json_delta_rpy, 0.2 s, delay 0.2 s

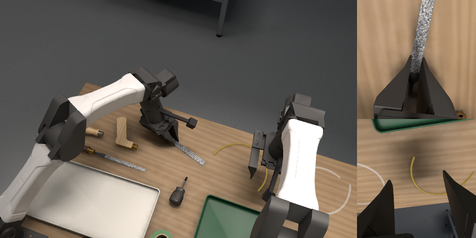R 397 -295 119, 2 4 -100, -7 100 4, 75. L 472 -17 14, -10 -31 -95, -94 33 -1, 15. Camera 22 -158 935, 49 15 -86, 33 -94 3

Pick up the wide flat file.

{"left": {"position": {"x": 8.2, "y": -2.6, "z": 1.0}, "rotation": {"roll": -1.9, "pitch": -1.4, "yaw": 0.4}, "grip": 0.51}}
